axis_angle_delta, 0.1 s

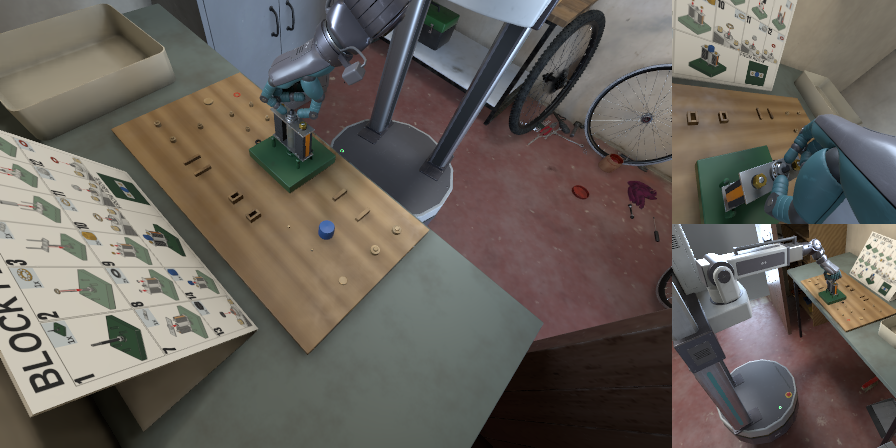R 663 -43 931, 0 0 -100, 49 -87 0, 3, tips 18 31 104, 18 64 105, 7 33 78, -8 30 70, -18 30 63. Base. Camera 1009 247 1325, -46 -21 -86, -57 81 11

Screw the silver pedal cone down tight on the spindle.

position: 0.0 0.0 -0.2; rotation: 0.00 0.00 1.00 24.5; gripper: 0.3; thumb: 0.0 0.0 0.0; index: 0.0 -0.1 0.0; middle: -0.1 0.3 0.5; ring: 0.0 0.1 0.7; little: 0.0 0.1 0.5
base: 0.0 0.0 0.0
